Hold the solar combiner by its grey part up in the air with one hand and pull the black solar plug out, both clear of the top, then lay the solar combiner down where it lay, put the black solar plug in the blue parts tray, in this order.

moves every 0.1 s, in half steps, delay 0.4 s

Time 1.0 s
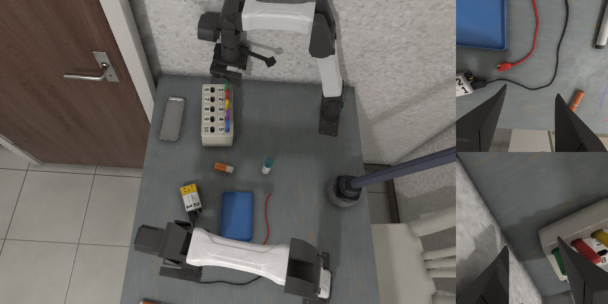C567 R515723411502600499481500402075 L486724265502600500481501402075

hold
R506492489500498502500 L502498500500504502500
R518482471497492504500 L504496499500510508497
R531468445496486507500 L509492498499520514500
R541456418494478511500 L513486498498528520497
R538454399491472513500 L512482500500532522500
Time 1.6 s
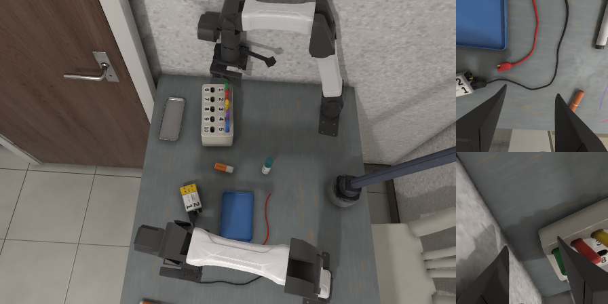C567 R515722411502600499481500402075 L486724266502600500481501402075

R529460392491468515500 L513482498499532524500
R516474387491466515500 L513482496497532524500
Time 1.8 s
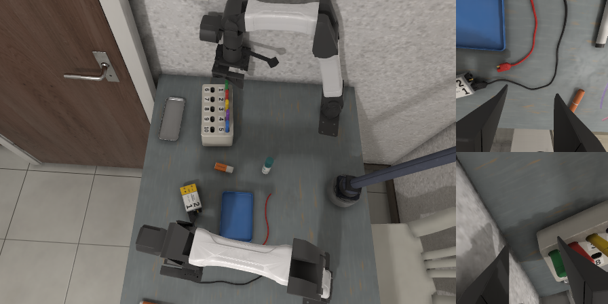C567 R516721409501600499483499401075 L487724265501600500478500402072

R505484381489464516500 L515482499497534524496
R489492378489464516500 L515484499497534524500
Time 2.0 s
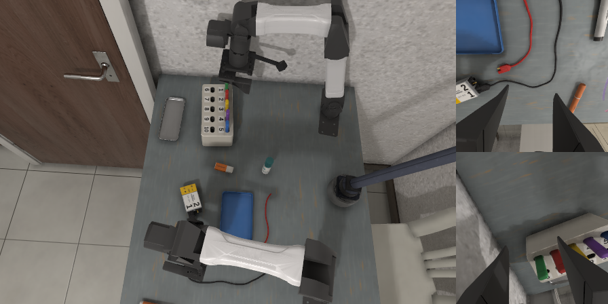C567 R521716399497600496493496400075 L488723265493600500467498406069

R478496375489462516500 L515486499499534524500
R469498376488462518500 L515484499497534524500
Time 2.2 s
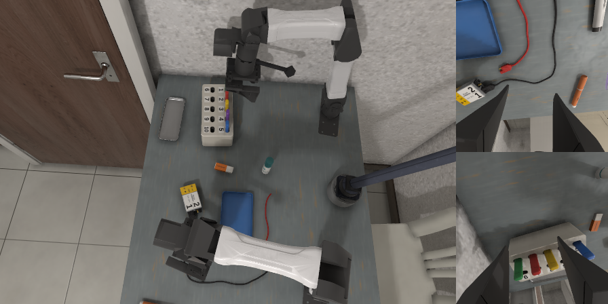C567 R523713388493599492504493400075 L489721265485599501457495410069

R461502378488464518500 L515484499497534524495
R461504378489464516500 L515484499500534522500
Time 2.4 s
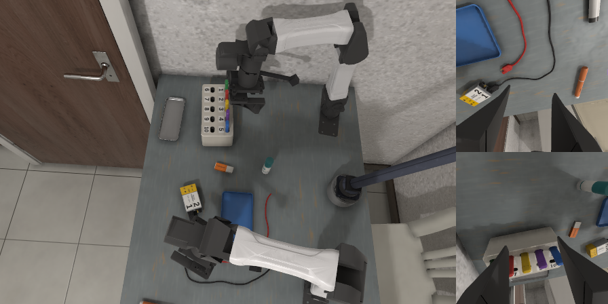C567 R523712376489599487517489402075 L491719265477597503448490415065

R464506373489462516500 L515486499500534522500
R470506374489462516500 L514486501499534524500
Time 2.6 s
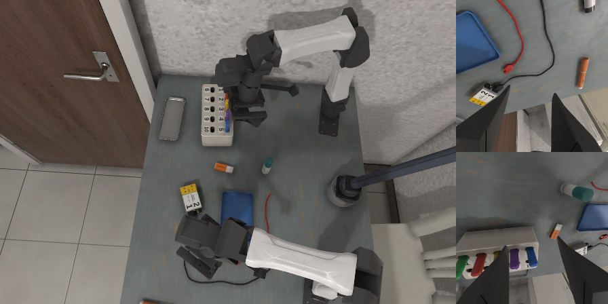C567 R520711364485597482530487406075 L492718265470595506439486422065

R468506373489460516500 L515484499499532524496
R469506380489462516500 L516484501500532522500
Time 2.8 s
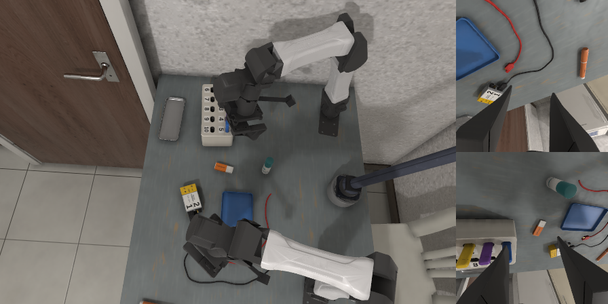C567 R516712352482595477542486410075 L494717265463593509432480429060

R471508388489462516500 L516484503500534522500
R472510403489462516500 L516486501498536522500
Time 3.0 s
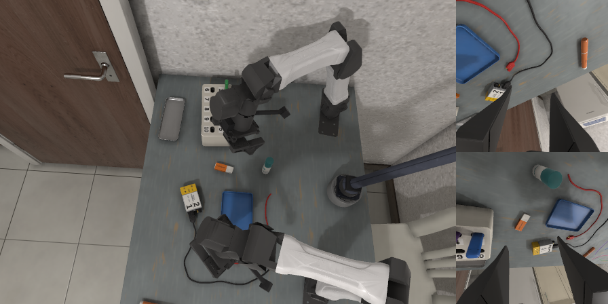C567 R513712340480593471554485417075 L495715265458590513426474438060

R467514418491462517500 L516486501499534524495
R462520435490462518500 L516486501499534524500
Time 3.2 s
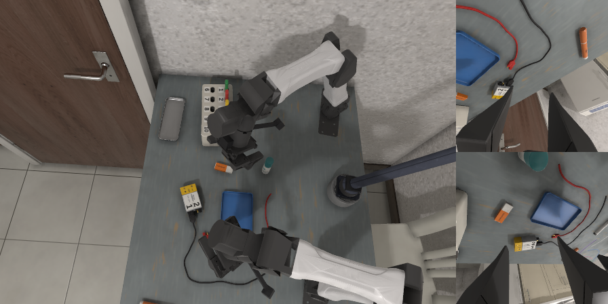C567 R510712328479591464565486426075 L496713264452586517422468446056

R456526453488460518500 L516486501500534522500
R452532472489460516500 L516484501500534522500
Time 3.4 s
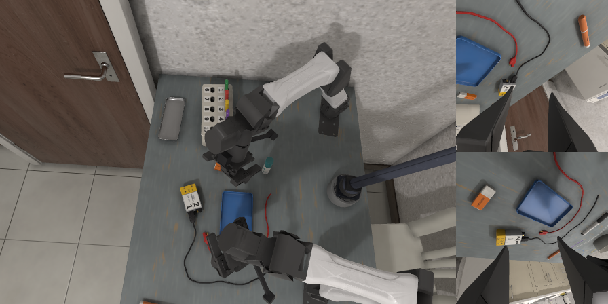C567 R507713318479588458575487435075 L498712265448582523419462455056

R450536484489460516500 L516486501499534524496
R445540499489462516500 L518486502499534524500
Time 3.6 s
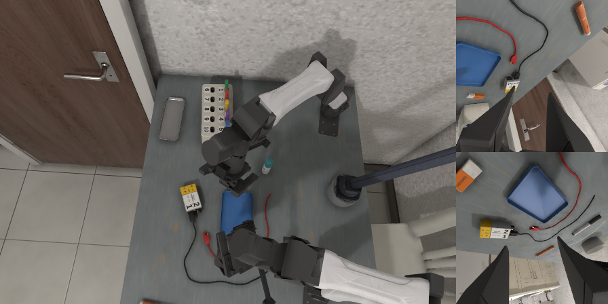C567 R504714311480586453583490445075 L499711265445578529418455465051

R443542509488464518500 L516486501500534522500
R444546514489464516500 L516484503500532522500
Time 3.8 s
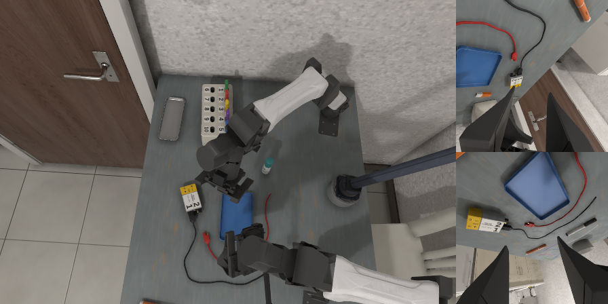C567 R500717307481583447590493457075 L501709265443574535418449475051

R450546515489462516500 L518486503500532520497
R450548515489462514500 L518490503499528516500
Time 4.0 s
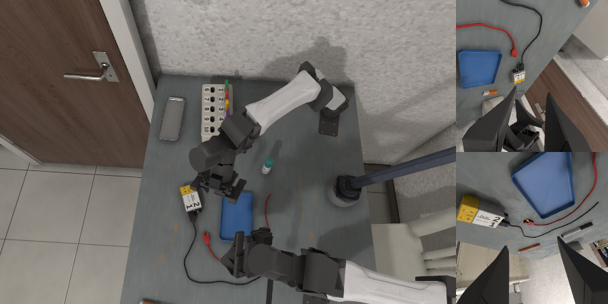C567 R495720306484580442595497470075 L503707265441569541420442484047

R448546514491464515500 L512494502500520512500
R453538511491470515500 L507498504500512508500
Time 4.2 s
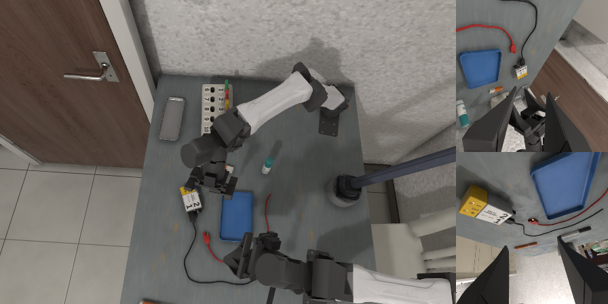C567 R491723306486577438598501479075 L504706265441566546423437491047

R469528510492478511500
R484518507495486505500
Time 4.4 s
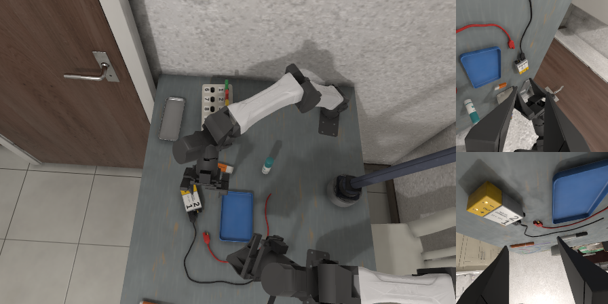C567 R485728308492573433600507495075 L505704265441561554429430501044

R493510503 L504504501500502498500
hold
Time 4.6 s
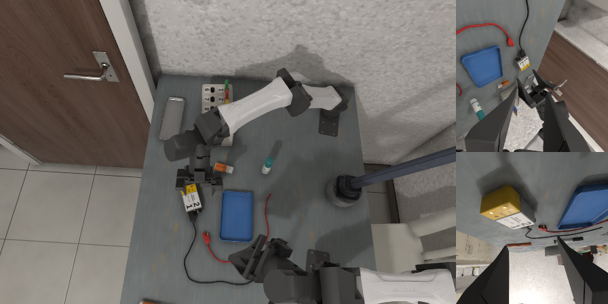C567 R481732309495571430599511504075 L506703265442559556431428505044

hold
R500510500
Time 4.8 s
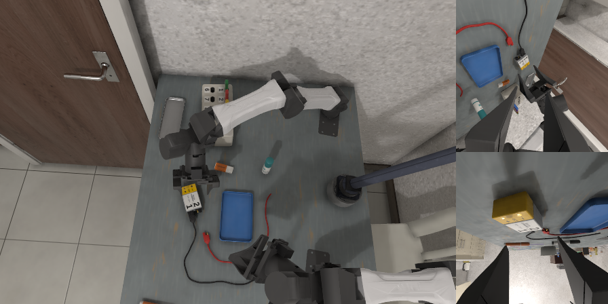C567 R477735310498569427598516513075 L506703265442558558433426506044

R494524487500498498500
R488538479502498500500
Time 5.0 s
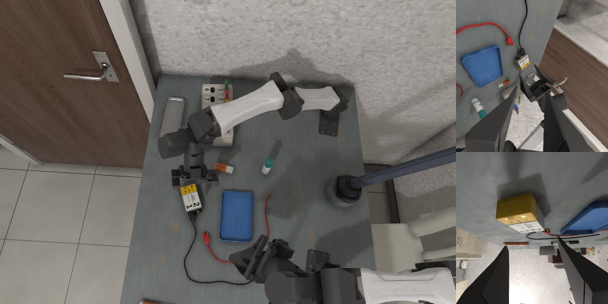C567 R476735310499569427598517514075 L506703265442558558433426507044

R491546474502496500500
R503546476
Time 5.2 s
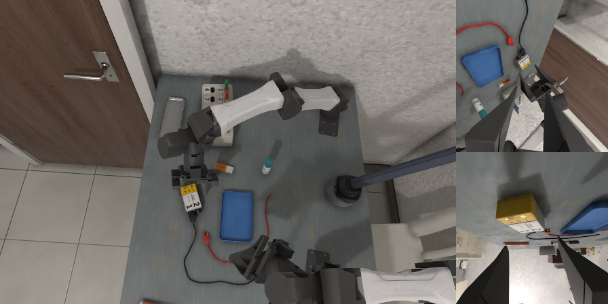C567 R477735310499569427598517514075 L506703265442558558433426507044

R507540477
R507536483500498500500
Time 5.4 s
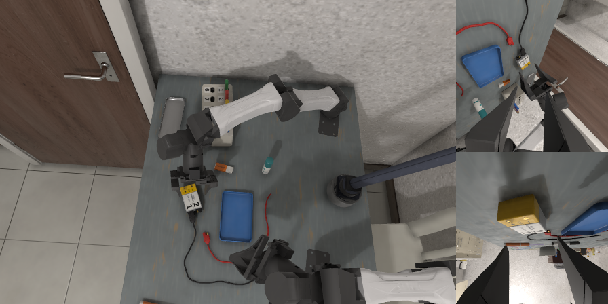C567 R476736309499569427598516515075 L506703265442558558433426507044

R504522491
hold
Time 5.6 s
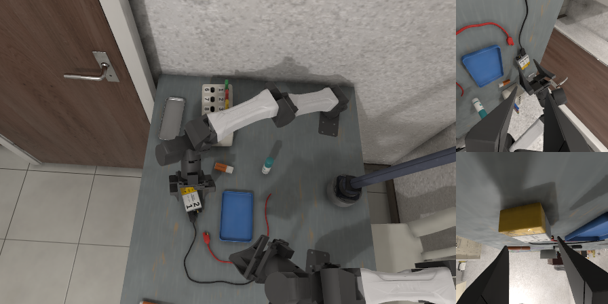C567 R475741306500569428597517516075 L506703265442558558433426507044

hold
R501504494
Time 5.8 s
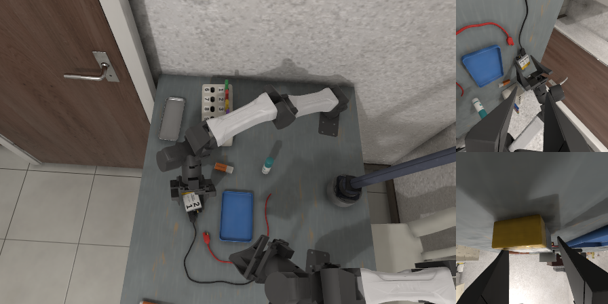C567 R476745304501569428597516517075 L506703265442558558433426507044

R502502490502500502460
R502502490502500502460
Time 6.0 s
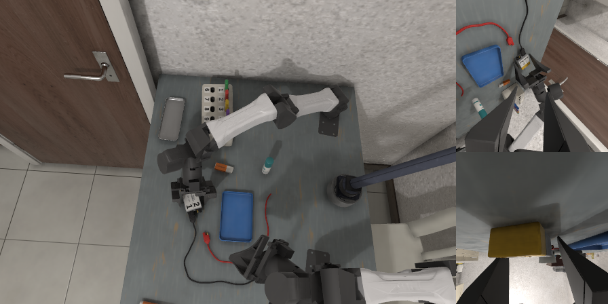C567 R476747304501569428597516517075 L506703265442558558433426507044

R502504490500498502460
hold
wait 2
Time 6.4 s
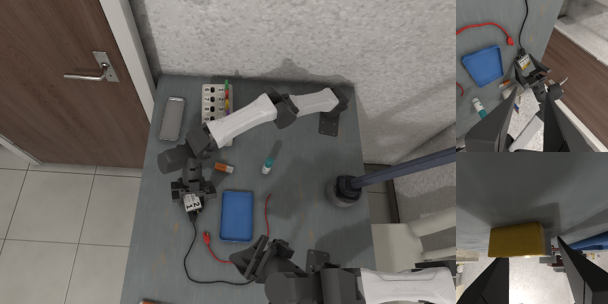C567 R476746304500569428597517516075 L506703265442558558433426507044

R502504490500498500460
R502504492502500500490
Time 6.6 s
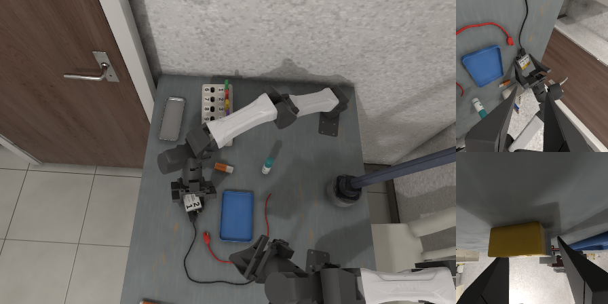C567 R476747304500569428597517516075 L506703265442558558433426507044

R502504492500500502490
R501504494500498502490
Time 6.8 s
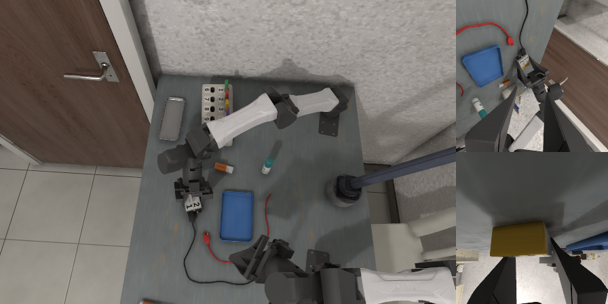C567 R476746304501569428597517517052 L506703265442558558433426507044

R503506496
hold
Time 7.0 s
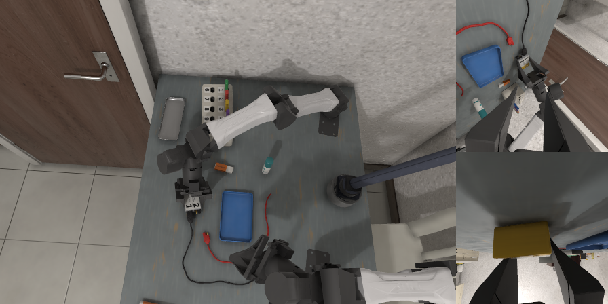C567 R476746304501569428597516517051 L506703265442558558433426507044

hold
hold
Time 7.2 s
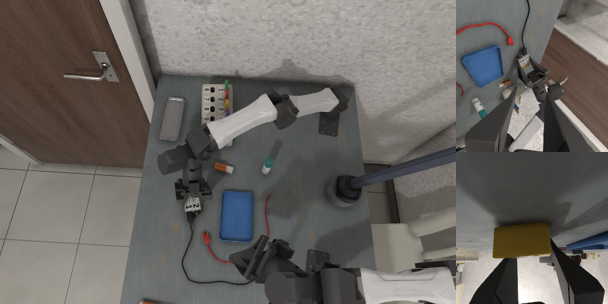C567 R475746303500569427597517516051 L506703265442558558433426507044

hold
R509484498500500498500
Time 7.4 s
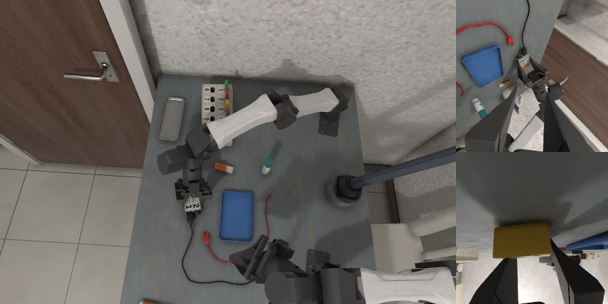C567 R476746303500569427597517517051 L506703265442558558433426507044

R517460497501502496500
R532432492498504491500
R546404485491506486500 L504502503
R555388478485510481500 L504502513500506502500
R562388475482514478500 L506504524499512506500
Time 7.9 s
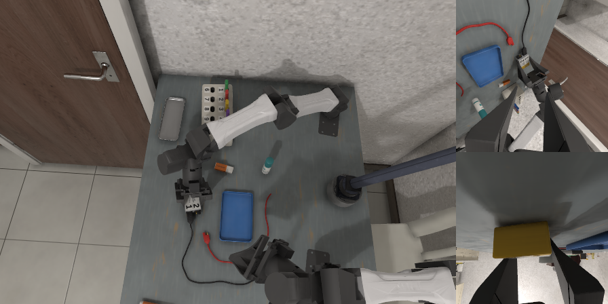C567 R476746303500569427597517517051 L506703265442558558433426507044

R569398473483514474500 L509506536498518510500
R573410472483514470500 L510506543499522514500
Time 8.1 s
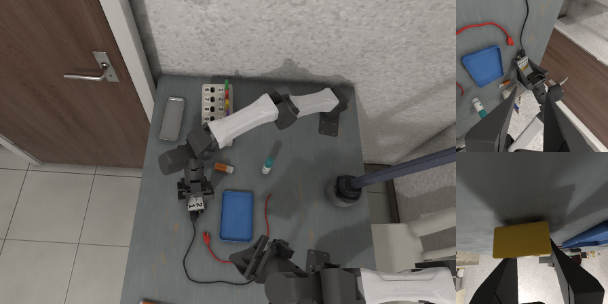C567 R479744304503570429598511515051 L506703265442558558433426507044

R573418470483514470500 L510502545499524516500
R577420472483514470500 L508502544497524516500
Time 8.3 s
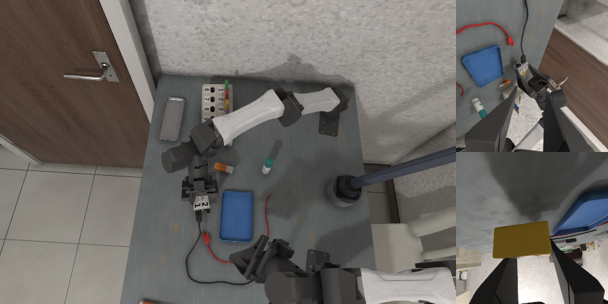C567 R483738303506569427599505513051 L507703266443558558433426507044

R573418472483512472500 L507500546497522514500
R569418473485512475500 L507502546499522514500
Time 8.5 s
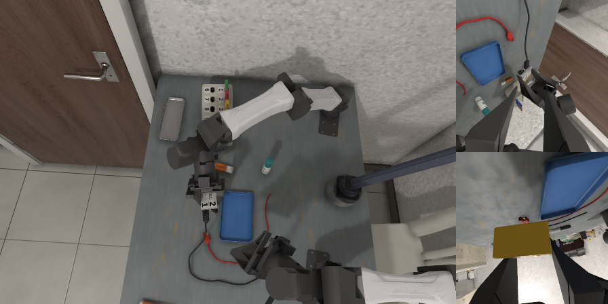C567 R490729301507565424600497507051 L507703269444557561435425510044

R555428478485508481500 L507502538500518512500
R541444488488506487500 L506502524498512510500
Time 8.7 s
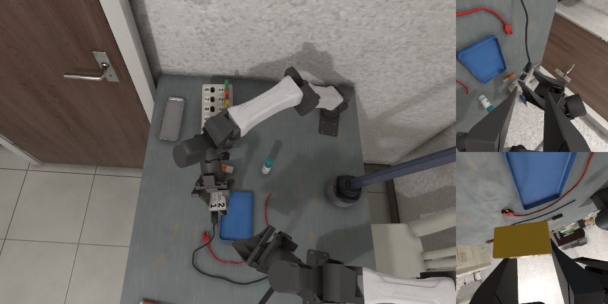C567 R498721298510560420599484501051 L508704274447553566441421517044

R522462492 L502500513
hold
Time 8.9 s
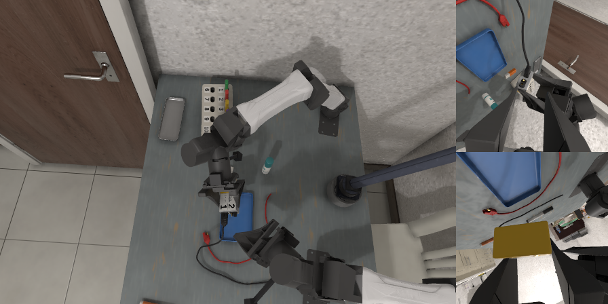C567 R505715296512556418596473496051 L509704279450552570446419522044

L500502502
hold
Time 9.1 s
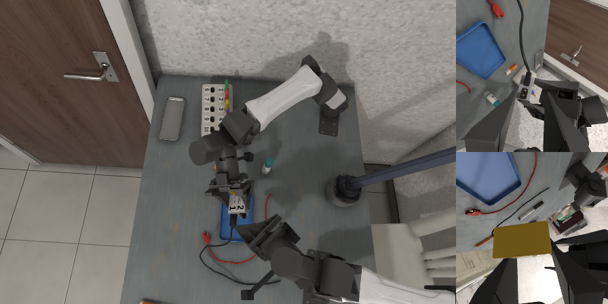C567 R511710294514552416593465493051 L510704283453550573451416526044

hold
hold
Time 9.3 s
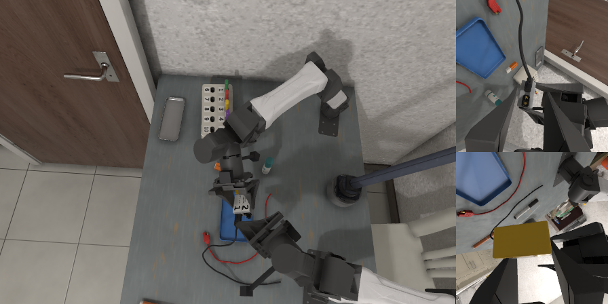C567 R513708293513551415592462492051 L510704284454549574454416527044

L495512503502502498500
L492520509507502495496
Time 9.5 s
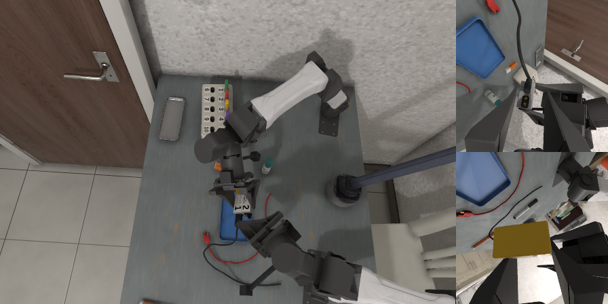C567 R513708293513551415592462492051 L510704284454549574454415527044

L489522514507502495500
L487518516505500497496
L485516515
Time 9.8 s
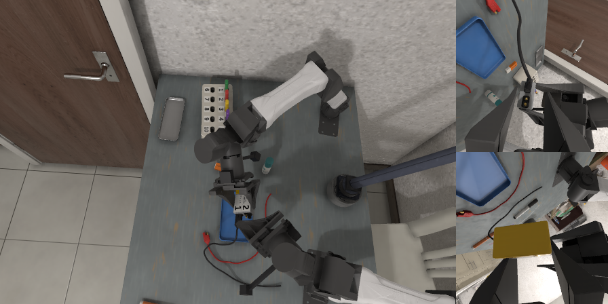C567 R513708293513551415592462492051 L510704285454549574454415527044

L489514516
L494512509
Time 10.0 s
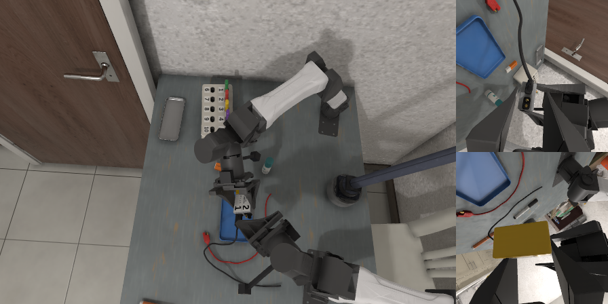C567 R513708293513551415592462492051 L510706285456548575453416526040

L497510504
hold
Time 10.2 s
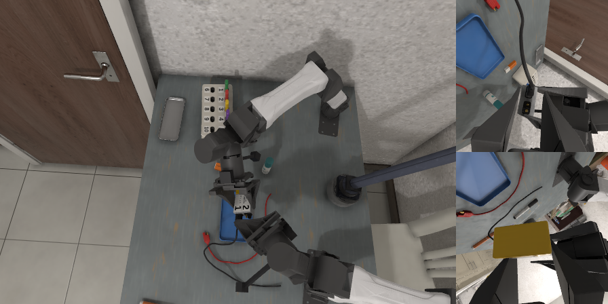C567 R513708293513551415592462492051 L509707286456547576452416525036

hold
L498502500500500500464
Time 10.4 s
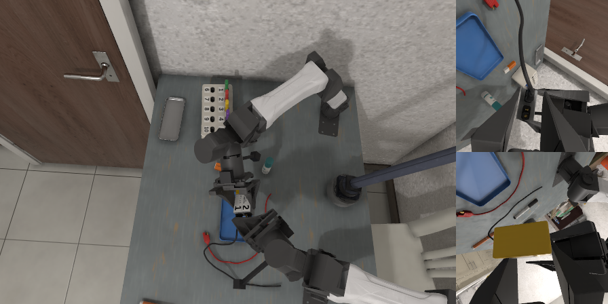C567 R513708293513551415592462492051 L507708288456547577452416524036

hold
hold
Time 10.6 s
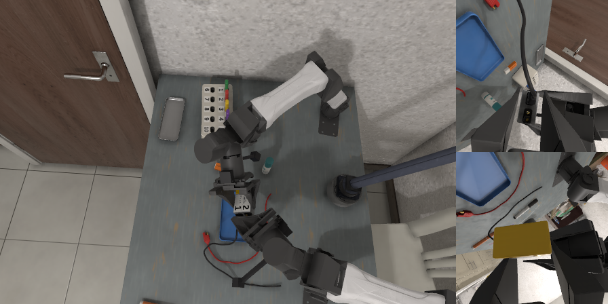C567 R513708293513551415592462492051 L507709289456547577452416524036

hold
R504480499496498501500 L498502498498498500500
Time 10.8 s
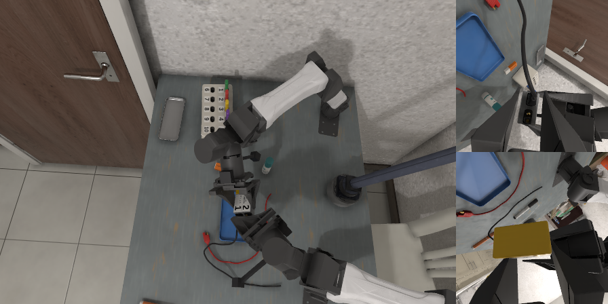C567 R513708293513551415592462492051 L507709289456547577452416524036

R505492515503502494500 L487496483495490503500
R510506534513508486500 L474488464491480506500
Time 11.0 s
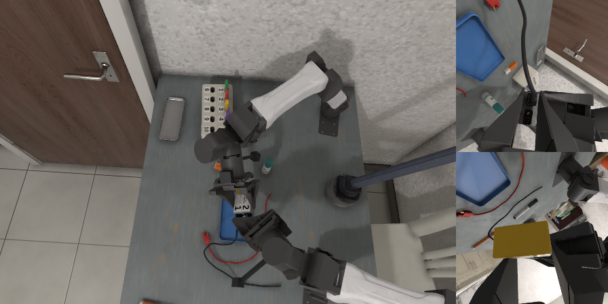C567 R513708293513551415592462492051 L507709289456547577452416524012

R514518554523512478500 L463482450488472510500
R518532575533516468500 L451478429483462513500
R522544594542520461500 L442476411478452516500
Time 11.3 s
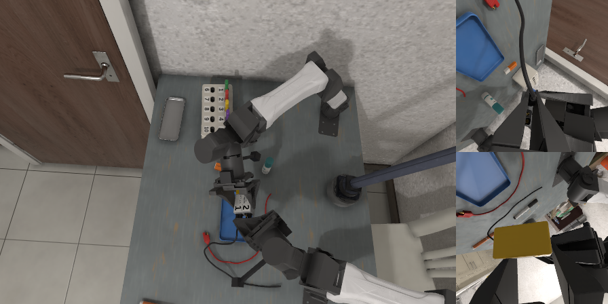C567 R513708294513551415592461491051 L507709289456547577452416524009

R531562612550524451500 L434478391474442517500
R540574628558528442500 L429480376470432519500
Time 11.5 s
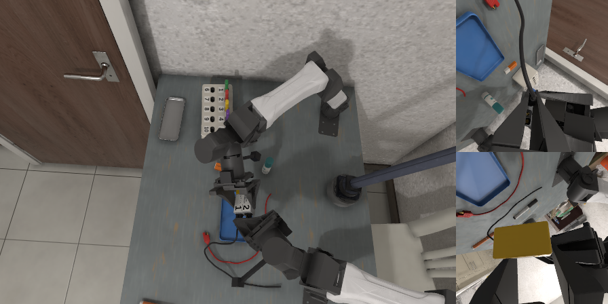C567 R513708294513551415592461491051 L506709288455547576452416525009

R547584644566532435500 L423478361468424520500
R553588657573534431500 L418472345463416523500
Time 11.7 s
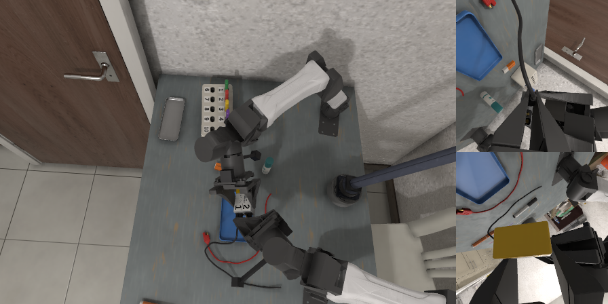C567 R513706295513552416592461490051 L506707288455547576453415524009

R557594668578536426500 L416468335460412525500
R557594668 L412468334460410527500
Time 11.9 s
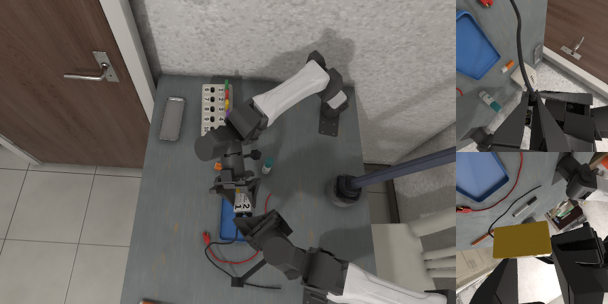C567 R513706295512552416592461489051 L506706288454547576454415524009

R552572630559526440500
R541526553
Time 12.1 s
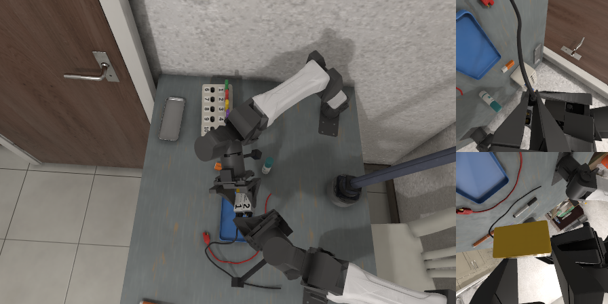C567 R513706296512553416591460488051 L506706287454547575453415524009

L489478475
hold
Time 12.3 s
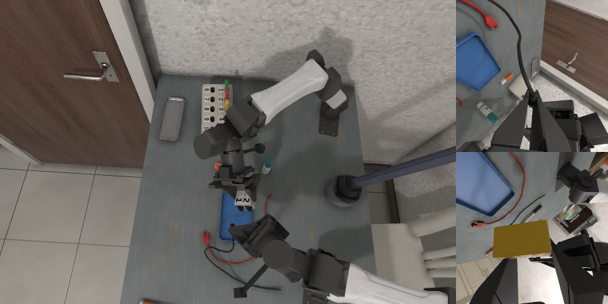C567 R515712306514564424583451474051 L500706276438551559451416522009

hold
hold
